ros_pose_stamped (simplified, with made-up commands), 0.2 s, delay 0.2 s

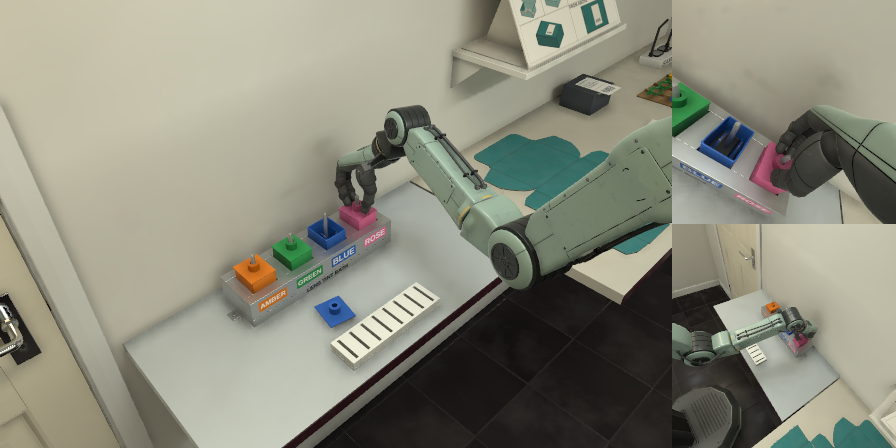R 724 -161 113, -1 1 -100, 99 -10 -1, 27, tips 19 33 149, 30 79 150, 8 80 150, -13 50 69. Base. Camera 34 570 843, 57 -54 -62, -71 -70 -4
pose: {position: {x: 0.7240, y: -0.1610, z: 0.1135}, orientation: {x: -0.743, y: -0.669, z: 0.001, w: 0.006}}
gripper: {position: 0.0272}
thumb: {thumb_x: 0.0193, thumb_y: 0.0333, thumb_z: 0.1486}
index: {index_x: 0.0303, index_y: 0.0787, index_z: 0.1497}
middle: {middle_x: 0.0080, middle_y: 0.0805, middle_z: 0.1500}
ring: {ring_x: -0.0132, ring_y: 0.0505, ring_z: 0.0694}
base: {forward: 0.0000, left: 0.0000, turn_left: 0.000}

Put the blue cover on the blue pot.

pose: {position: {x: 0.7174, y: -0.1495, z: 0.1824}, orientation: {x: -0.743, y: -0.669, z: 0.000, w: 0.005}}
gripper: {position: 0.0306}
thumb: {thumb_x: 0.0194, thumb_y: 0.0313, thumb_z: 0.1486}
index: {index_x: 0.0306, index_y: 0.0803, index_z: 0.1497}
middle: {middle_x: 0.0080, middle_y: 0.0814, middle_z: 0.1499}
ring: {ring_x: -0.0132, ring_y: 0.0487, ring_z: 0.0785}
